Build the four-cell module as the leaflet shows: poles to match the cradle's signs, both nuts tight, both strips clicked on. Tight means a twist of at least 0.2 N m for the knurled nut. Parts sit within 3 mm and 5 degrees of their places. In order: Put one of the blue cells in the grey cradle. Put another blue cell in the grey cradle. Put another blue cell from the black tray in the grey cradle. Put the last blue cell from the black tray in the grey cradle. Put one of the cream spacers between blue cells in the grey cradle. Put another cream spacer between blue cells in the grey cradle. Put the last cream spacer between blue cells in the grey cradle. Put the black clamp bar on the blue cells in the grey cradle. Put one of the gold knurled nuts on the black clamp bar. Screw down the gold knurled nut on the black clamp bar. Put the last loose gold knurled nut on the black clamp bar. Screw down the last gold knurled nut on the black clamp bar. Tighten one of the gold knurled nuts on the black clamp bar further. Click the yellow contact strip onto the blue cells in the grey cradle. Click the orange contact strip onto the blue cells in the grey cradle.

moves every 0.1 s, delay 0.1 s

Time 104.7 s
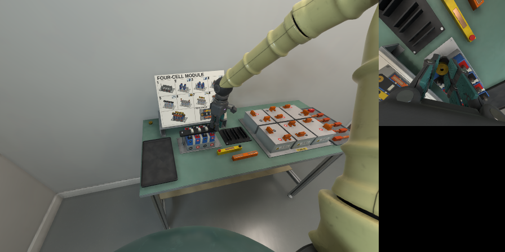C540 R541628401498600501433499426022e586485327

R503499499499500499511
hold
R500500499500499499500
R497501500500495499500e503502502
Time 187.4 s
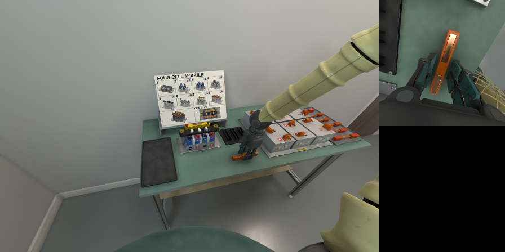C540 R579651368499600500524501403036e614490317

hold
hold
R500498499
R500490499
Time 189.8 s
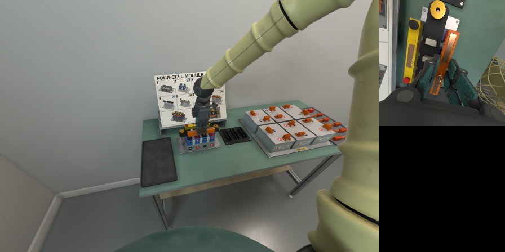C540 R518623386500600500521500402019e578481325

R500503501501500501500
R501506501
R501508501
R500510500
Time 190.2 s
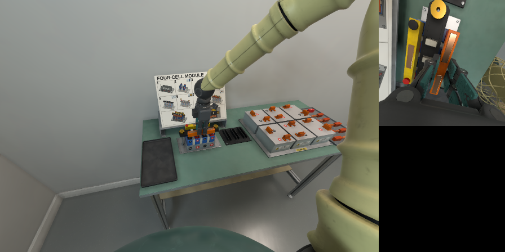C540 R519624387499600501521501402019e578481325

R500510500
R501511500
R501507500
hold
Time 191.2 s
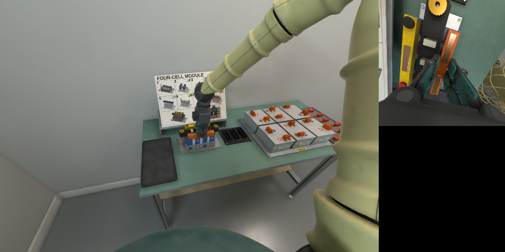C540 R518628387499600500521501402019e577483327

hold
R500499501501500500515
R500500501501500500506
hold
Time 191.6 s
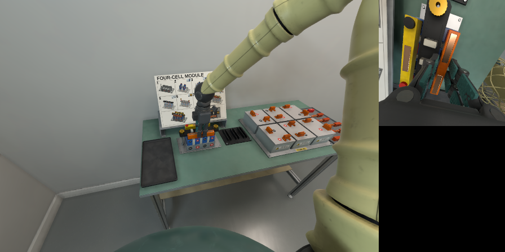C540 R518628386498600501521501402031e577482327

hold
hold
R500499500
R500492500e505499497
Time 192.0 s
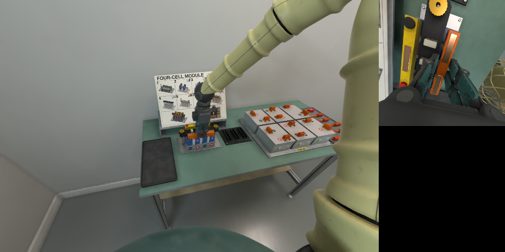C540 R518628387499600501521501402025e576482327

R500483500500500500506e509495492
R500471498e511490485
R500462496500500500527e513487479
R501458493499500499500e514486475
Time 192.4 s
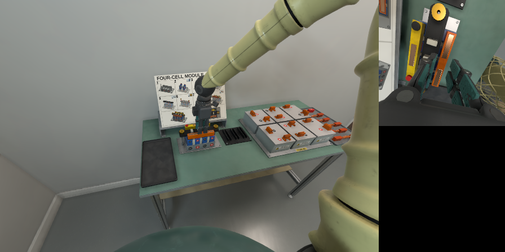C540 R518619386499600501521502402035e580480323

R502458490499500499529e514485474
R503461489e513486475
R503464490499500499516e512488477
R501473492e508492483
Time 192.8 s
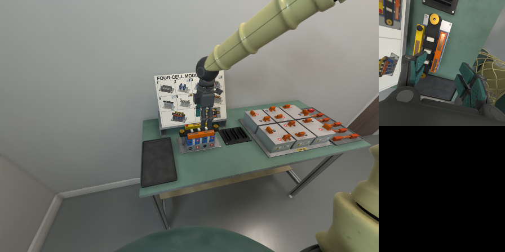C540 R520601382499600501521501402076e586473312

R500483495e505495489
R501492498e503498495
Re501500499
R500500500500501500500
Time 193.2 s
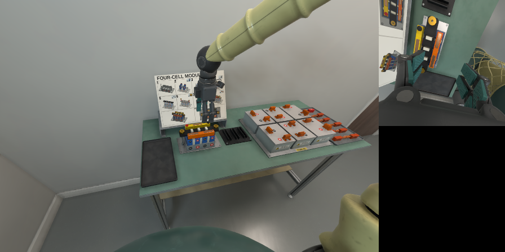C540 R520594380500600500521500402080e589470306

hold
R499500500
hold
hold
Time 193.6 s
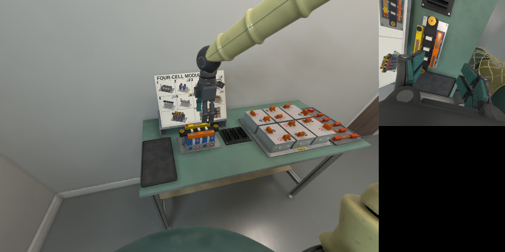C540 R520594380500600500520500402080e589470306

hold
hold
hold
hold
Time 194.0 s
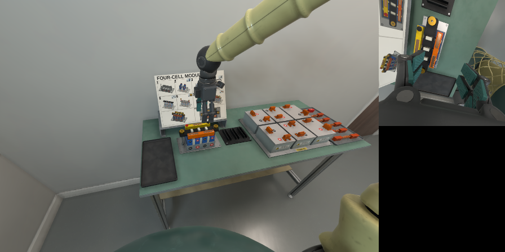C540 R520594380500600500520500402080e588470306

hold
hold
hold
hold
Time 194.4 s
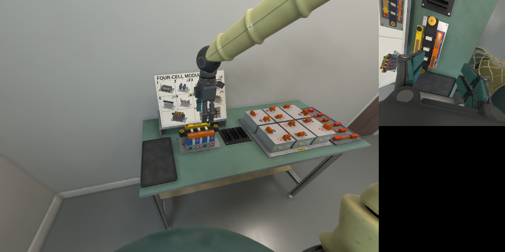C540 R520594380500600500520500402080e588470306

done
